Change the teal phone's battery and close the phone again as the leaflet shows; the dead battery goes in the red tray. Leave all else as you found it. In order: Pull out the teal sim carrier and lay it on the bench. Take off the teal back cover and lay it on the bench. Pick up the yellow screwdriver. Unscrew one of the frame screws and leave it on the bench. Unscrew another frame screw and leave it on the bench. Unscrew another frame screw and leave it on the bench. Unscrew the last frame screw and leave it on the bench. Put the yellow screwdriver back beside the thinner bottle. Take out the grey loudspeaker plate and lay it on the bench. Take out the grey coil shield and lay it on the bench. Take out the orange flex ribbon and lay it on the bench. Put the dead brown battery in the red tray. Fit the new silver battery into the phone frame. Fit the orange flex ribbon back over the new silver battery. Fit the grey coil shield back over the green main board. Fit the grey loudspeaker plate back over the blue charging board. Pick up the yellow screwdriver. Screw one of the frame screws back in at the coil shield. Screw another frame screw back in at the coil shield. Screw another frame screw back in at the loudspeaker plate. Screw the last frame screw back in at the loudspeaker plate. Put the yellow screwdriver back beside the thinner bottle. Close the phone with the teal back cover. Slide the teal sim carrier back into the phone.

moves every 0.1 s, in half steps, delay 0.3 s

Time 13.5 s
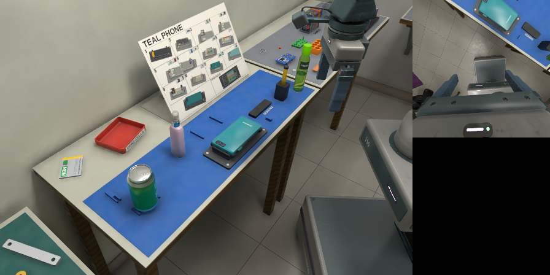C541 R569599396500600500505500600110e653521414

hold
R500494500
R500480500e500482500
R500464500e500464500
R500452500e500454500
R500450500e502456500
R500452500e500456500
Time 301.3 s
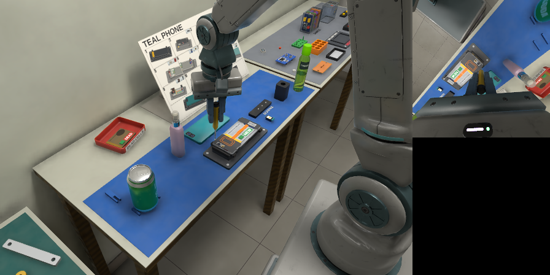C541 R511629410500600500402500480014e554513359

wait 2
R501504502
R500508503
R500510503
R498508501
R500506500
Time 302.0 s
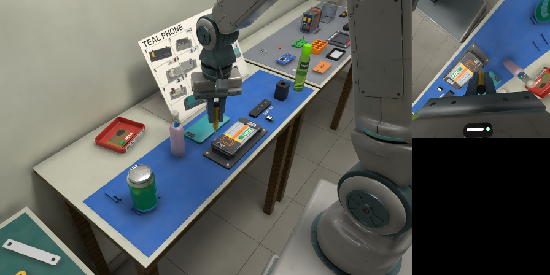C541 R511630410500600500402500481014e554513359

R500506500
R500506500
R500506500500508500500
R500506500500548500500
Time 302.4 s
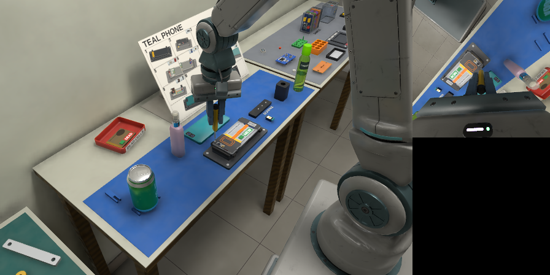C541 R511631410500600500402500481014e553514360

R500506500500594500500
R500506500500622500500
R499506498500628500500
R500506500500628500500
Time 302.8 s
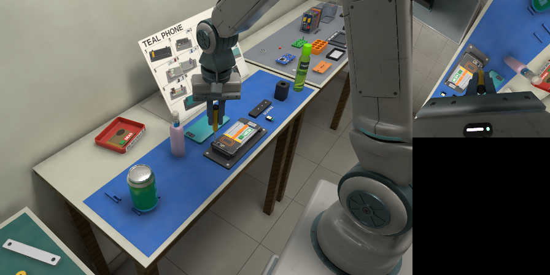C541 R511632410500600500401500513014e552514360

R498506501499628498500
R498506501499628498500e475504487
R498506501500628500500
R500506500500628500500
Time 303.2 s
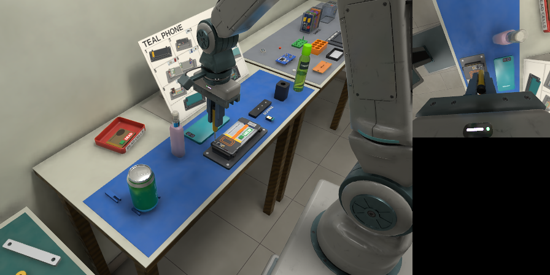C541 R511632411500600500448500585014e550514357

R500506500500630500500
R500506500500630500500
R500506500500628500500
R500506500499628498500e470506483
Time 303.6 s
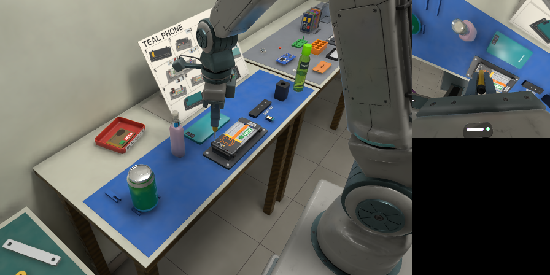C541 R511631411500600500545500589014e546515355

R500506500499628498500
R500506500499628498500
R500506500500628500500
R500506500500628500500
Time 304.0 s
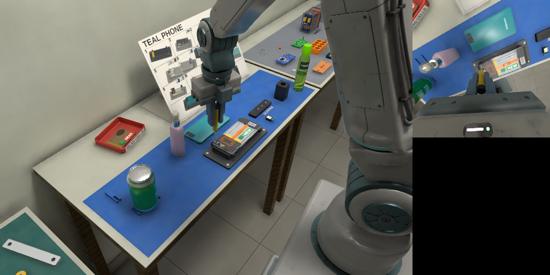C541 R511631411500600500598500521014e541515351

R502506499500628497500e464514476
R502506499500628500500
R502506499500628500500
R502506499499628498500
